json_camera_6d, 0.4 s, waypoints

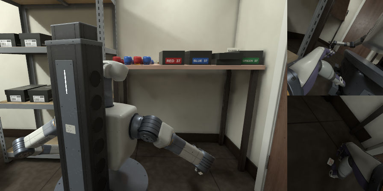R 439 574 1245, 0 98 21, 93 -7 36, 20, tips 16 23 106, 17 72 107, 6 43 74, -10 41 66, -22 39 59. L -385 416 1118, 63 39 -68, -77 44 -46, 96, tips 15 12 123, 21 -106 124, 4 -106 125, -13 -107 122, -28 -104 102. Base. Camera 854, 0 -98 -21
{"right": {"position": [0.439, 0.574, 1.245], "rotation": [-0.372, -0.195, 0.907, 0.928, -0.075, 0.365], "gripper": 0.020, "thumb": [0.016, 0.023, 0.106], "index": [0.017, 0.072, 0.107], "middle": [0.006, 0.043, 0.074], "ring": [-0.010, 0.041, 0.066], "little": [-0.022, 0.039, 0.059]}, "left": {"position": [-0.385, 0.416, 1.118], "rotation": [-0.121, -0.807, -0.578, -0.771, 0.443, -0.458], "gripper": 0.096, "thumb": [0.015, 0.012, 0.123], "index": [0.021, -0.106, 0.124], "middle": [0.004, -0.106, 0.125], "ring": [-0.013, -0.107, 0.122], "little": [-0.028, -0.104, 0.102]}, "base": [0.000, 0.000, 0.000]}

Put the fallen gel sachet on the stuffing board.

{"right": {"position": [0.438, 0.608, 1.251], "rotation": [-0.372, -0.195, 0.908, 0.928, -0.075, 0.364], "gripper": 0.020, "thumb": [0.016, 0.023, 0.106], "index": [0.016, 0.072, 0.107], "middle": [0.006, 0.043, 0.074], "ring": [-0.010, 0.040, 0.065], "little": [-0.021, 0.039, 0.059]}, "left": {"position": [-0.385, 0.416, 1.118], "rotation": [-0.121, -0.807, -0.578, -0.771, 0.443, -0.458], "gripper": 0.096, "thumb": [0.015, 0.012, 0.123], "index": [0.021, -0.106, 0.124], "middle": [0.004, -0.106, 0.125], "ring": [-0.013, -0.107, 0.122], "little": [-0.028, -0.104, 0.102]}, "base": [0.000, 0.000, 0.000]}
